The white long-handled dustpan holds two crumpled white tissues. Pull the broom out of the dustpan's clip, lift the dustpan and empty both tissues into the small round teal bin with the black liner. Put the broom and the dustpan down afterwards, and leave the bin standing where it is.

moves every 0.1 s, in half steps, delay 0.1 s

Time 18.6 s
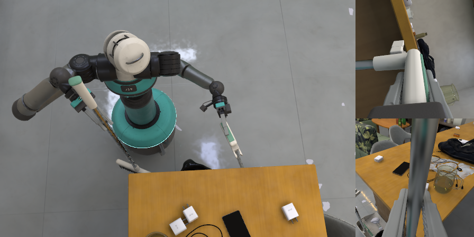C569 R418834371565539435429503430019e330860404 L538926392515496401482402501026e478939492

R390510467501506503500 L578482528496498507500
R392510464502506504500 L576480527493498507500
R396512465505506503500 L578482528493498507500
R401512468503506502500 L573486527494500508500
R420508473502506501500 L564490523496500507500
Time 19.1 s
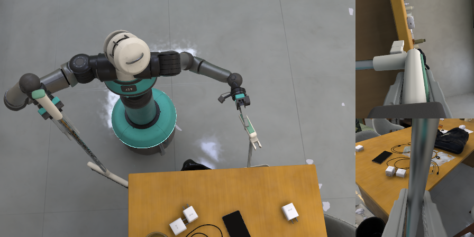C569 R392837363560543433425501434018e320868415 L557922399516496401492400503026e490937491

R440506479502506501500 L550492519497498505500
R464504488 L531494511
R483500496 L516496506
R496498499 L504498501496500499500
L500498500
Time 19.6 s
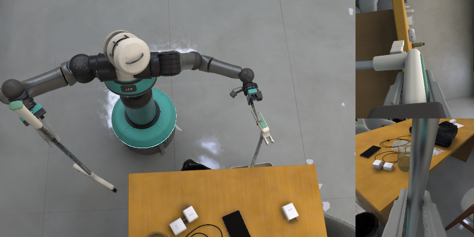C569 R377839358557545431423501436018e317870421 L569921403516496401497400504026e498935490

R500500500499500502500
hold
hold
L499494502
R499498502502500501500 L499490502
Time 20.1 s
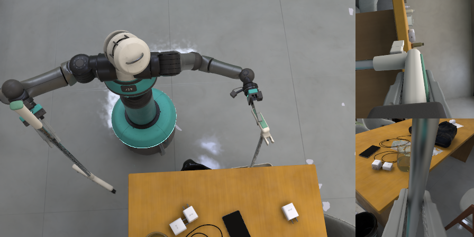C569 R377839357557545431423500436018e317870421 L569921403516495401497400504026e498935490

L499482504
L498470506497502498500
R500498500498500499500 L497448512495504497500
L498428518495504497500
L498412525493506496500
